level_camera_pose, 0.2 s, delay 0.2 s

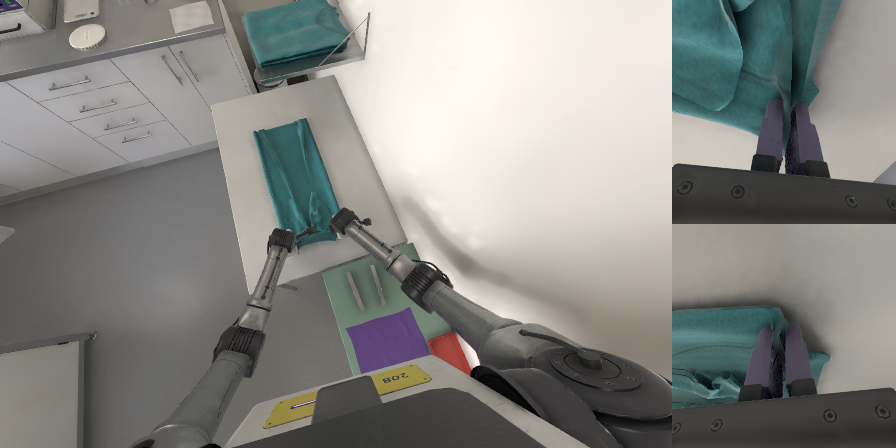R 18 898 270, -5 99 14, 32 15 -94, 7. L -183 897 201, -4 99 13, 31 14 -94, 7. Base. Head -14 72. Camera 932, 0 95 31, 100 0 0
R504725317495599514532515406007 L454724300496599513531514406007 B500500500 E500500

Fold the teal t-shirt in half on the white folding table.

R506714315494598518531519407006 L455714298494598518531519407005 E500554
